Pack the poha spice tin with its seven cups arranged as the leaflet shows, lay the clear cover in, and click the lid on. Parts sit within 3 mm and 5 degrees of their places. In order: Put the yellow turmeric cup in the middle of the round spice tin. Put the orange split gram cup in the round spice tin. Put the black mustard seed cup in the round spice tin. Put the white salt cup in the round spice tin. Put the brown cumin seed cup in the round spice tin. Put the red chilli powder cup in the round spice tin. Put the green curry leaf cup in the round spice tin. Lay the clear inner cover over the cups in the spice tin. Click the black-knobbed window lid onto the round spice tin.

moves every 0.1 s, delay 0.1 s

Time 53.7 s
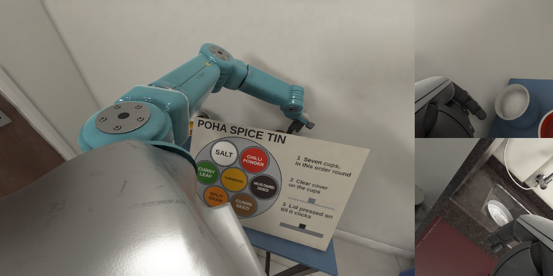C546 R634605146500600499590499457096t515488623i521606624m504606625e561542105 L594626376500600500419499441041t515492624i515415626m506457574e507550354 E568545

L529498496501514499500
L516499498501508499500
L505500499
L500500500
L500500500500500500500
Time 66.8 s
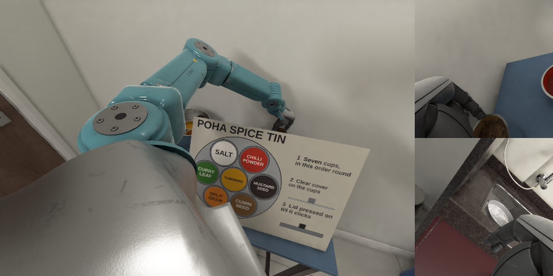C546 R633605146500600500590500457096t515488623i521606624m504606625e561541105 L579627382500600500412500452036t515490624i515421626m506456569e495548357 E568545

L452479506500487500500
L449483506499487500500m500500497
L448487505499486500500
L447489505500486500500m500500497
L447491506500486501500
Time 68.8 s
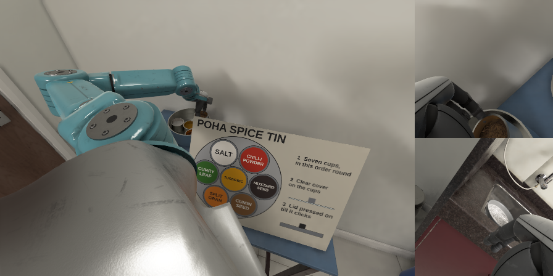C546 R633605146500600499590500457096t515488623i521606624m504606625e561541105 L496613391500600500469500405036t515490624i515421626m506455562e424554333 E568545

L503518500e504505503
L504525500
L502525500
L501524500
L500523500
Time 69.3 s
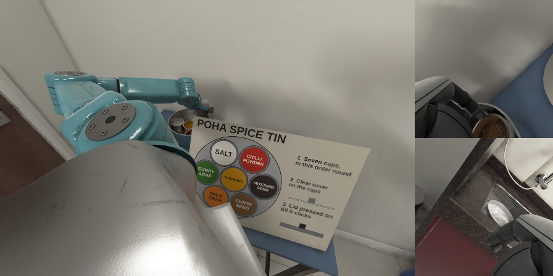C546 R633605146500600500590500457096t515488623i521606624m504606625e561541105 L497623391500600500469500405036t515490624i515421626m506455562e426556335 E568545

L500519500
L500514500
L500508500
hold
L500501500
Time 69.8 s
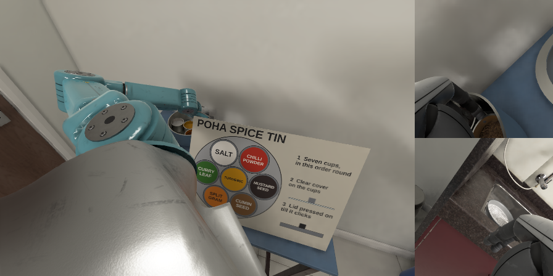C546 R633605146500600499590500457096t515488623i521606624m504606625e561541105 L497631391500600500469500405036t516490624i515421626m506455562e428557337 E568545

hold
hold
Lt501491500i500508499
Lt500497500i500503500
Lt500501500i500499500
L500500500501499500500t500501500
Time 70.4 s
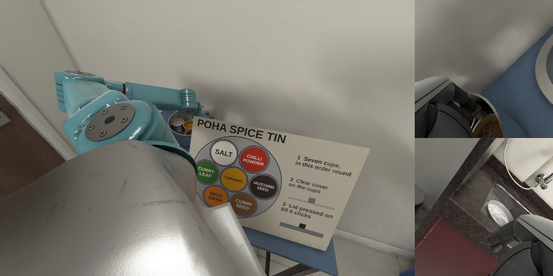C546 R633605146500600500590500457096t515488623i521606624m504606625e561541105 L497631391500600500469500405037t516490625i515421626m506455562e428557337 E568545

Lt500502500i500498500
L500498500500500500500t500502500i500498500
L500486500t500503500i500497500e496500496
L502473499500501500500e493498494
L512465495500506500500t500501500i500498500m500500501e497496498
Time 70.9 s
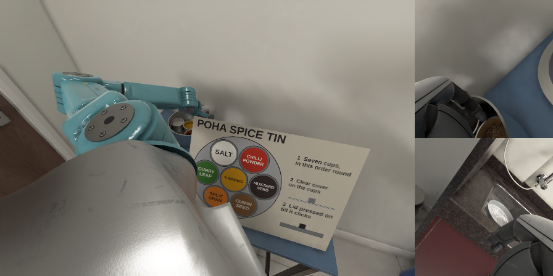C546 R633605146500600499590500457096t515488623i521606624m504606625e561541105 L497628391500600501469501405042t516493625i515417626m506455562e427557336 E568545

L524465491500511500500t500498500i500498500m500501506
L537474487500515500500m500501508
L545487484500518500500m500501509
L549496483500520500500m500500506
L550500483499520500500m500500504
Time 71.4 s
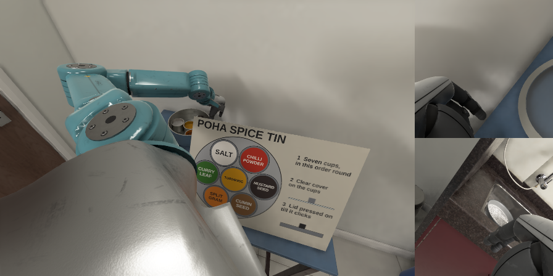C546 R633605146500600499590500457096t515488623i521606624m504606625e561541105 L514615385500600501447501415041t516492625i515415626m506457571e431554340 E568545

L550503483499519500500
L549505482500519500500
L549506482500520499500
L549507483500520499500
L549507483500519500500
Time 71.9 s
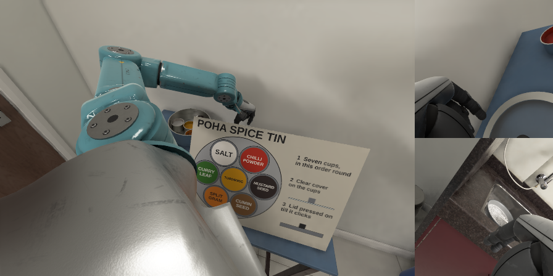C546 R633605146500600499590500457096t515488623i521606624m504606625e561541105 L540617376500600500420500440041t516492625i515415626m506457574e449549352 E568545

L549507482500519500500
L548508482500519499500
L548508483500519499500e548493507
L548508483500520499500e552492504
L549507483500520499500e552495500
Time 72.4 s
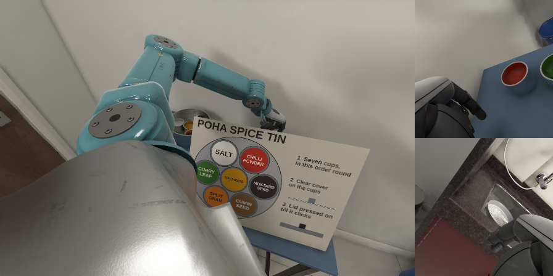C546 R634605146500600499590499457096t515488623i521606624m504606625e561541105 L566621367500600500404500471041t516492625i515415626m506457574e473546359 E568545

L549507483500519500500
L548506483500519500500
L542505485500517499500
L534504488500514499500
L520502493
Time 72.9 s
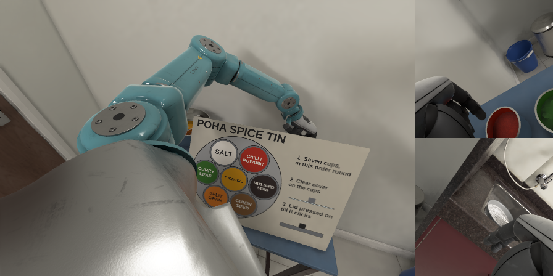C546 R633605146500600499590500457096t515488623i521606624m504606625e561541105 L590625359500600500400500504041t516492625i515415626m506457574e499546357 E568545

hold
hold
L499500500500501500500
hold
L500500500500500500500
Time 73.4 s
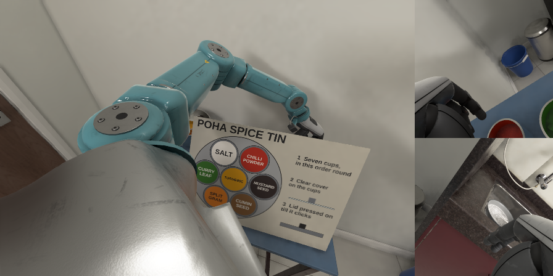C546 R633605146500600500590500457096t515488623i521606624m504606625e561541105 L594625357500600500400500509041t516492625i515415626m506457574e504548355 E568545

L500504500t500504500i500495500
L500512500
L500517500
L500517500
L500512500
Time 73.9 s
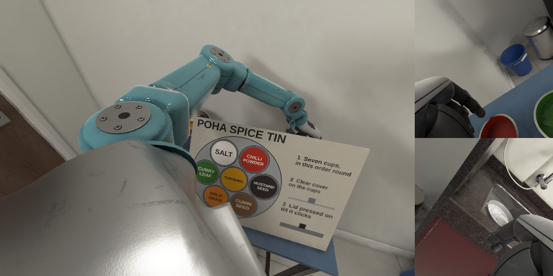C546 R633605146500600499590500457096t515488623i521606624m504606625e561541105 L594630357500600500400500509047t516495625i515411626m506457574e505551354 E568545

hold
L500501500
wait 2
Lt500495500i500504500
Lt500490500i500510500
Lt500489500i500511500
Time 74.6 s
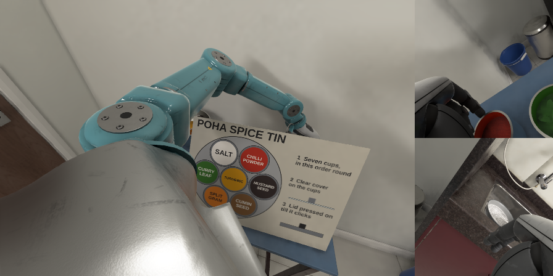C546 R633605146500600499590500457096t515488623i521606624m504606625e561541105 L594632357500600500400500509044t516494625i515412626m506457574e506552354 E568545

Lt499500500i500500499
Lt500497500i501503500m500500499
Lt500493499i501507499m500500497
L497496502t501489499i501511500
L490490504t500489499i500511499m500500497
L477485509500499500500t500489499i500511499m500500497e477486508
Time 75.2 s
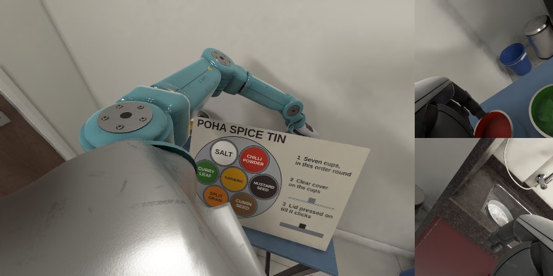C546 R633605146500600500590500457096t515488623i521606624m504606625e561541105 L593632357500600500400500509035t515487624i516419625m506457572e505552354 E568545

L463485516500498500500m500500497
L454486520500497500500t501489499m500500497
L450487522500496500500m500500497
L451487522500496500500
L451487521500496500500m500500497
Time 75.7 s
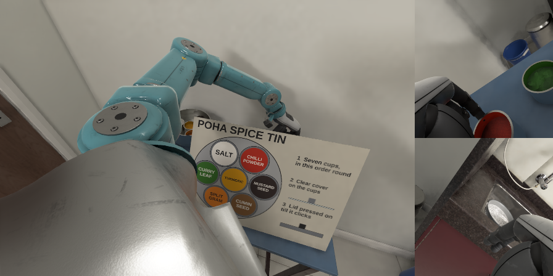C546 R634606146500600500590500457096t515488623i521606624m504606625e561542105 L574625366501600501400501504034t515487624i515419625m506457567e485547359 E568545

L451487522500496500500
L451488523499496501500
L451489523499496501500m500499498
L451489523500496501500
L451490523500495500500e460506485
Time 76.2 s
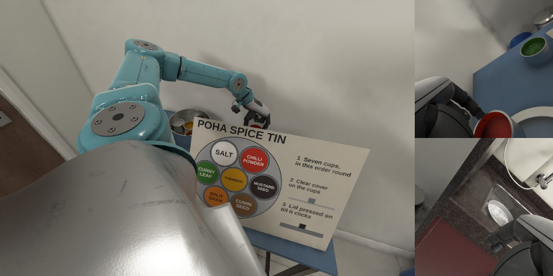C546 R634606146500600500590500457096t515488623i521606624m504606625e561542105 L548618377501600500400501497034t515487624i515419625m506456564e460547356 E568545

L452491523500495500500e464508484
L451492524500496501500e469508485
L451493525500496501500
L451495525500496500500
L451496525500496500500
